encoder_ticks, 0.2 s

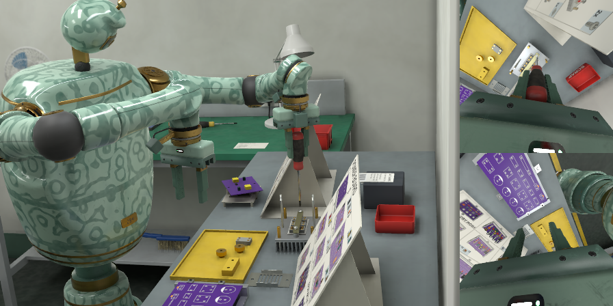R joints 108 28 -92 110 -115 109 -43, 418 -83 245, -1 0 -100, -100 1 1, 50. L joints 75 57 -54 105 138 -141 -127, 464 325 223, -1 -1 -100, 69 72 -2, 29. Torso joints 335. Base. Camera 1280 -1210 754, -53 80 -29, 84 53 -8
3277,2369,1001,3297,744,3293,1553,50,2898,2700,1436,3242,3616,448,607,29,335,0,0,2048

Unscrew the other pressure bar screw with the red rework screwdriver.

3279,2369,1002,3297,745,3294,1553,50,2858,2686,1477,3242,3618,414,336,19,334,0,0,2048
